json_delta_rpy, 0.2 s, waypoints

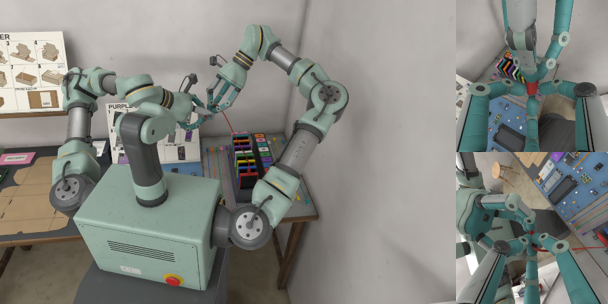R 399 -47 505, -43 47 -77, 37 -69 -62, 0, tips 0 -6 147, 7 3 148, -7 4 148. L 383 -29 476, 53 -58 -62, -43 -81 39, 19, tips 0 20 134, 16 -10 132, -12 -7 129. Base. Camera -360 -235 1002, 74 13 -66, 19 -98 2

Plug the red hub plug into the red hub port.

{"right": {"position": {"x": 2.9, "y": -3.2, "z": 5.0}, "rotation": {"roll": 0.1, "pitch": 0.1, "yaw": 0.0}, "thumb": {"thumb_x": 0.0, "thumb_y": 8.1, "thumb_z": -4.1}, "index": {"index_x": -13.0, "index_y": -7.0, "index_z": -7.0}, "middle": {"middle_x": 11.0, "middle_y": -6.0, "middle_z": -6.0}}, "left": {"position": {"x": 0.2, "y": -0.1, "z": -0.2}, "grip": 0.14, "thumb": {"thumb_x": 0.0, "thumb_y": 0.4, "thumb_z": 0.3}, "index": {"index_x": 0.4, "index_y": -0.7, "index_z": 0.1}, "middle": {"middle_x": 0.0, "middle_y": -0.3, "middle_z": 0.6}}}
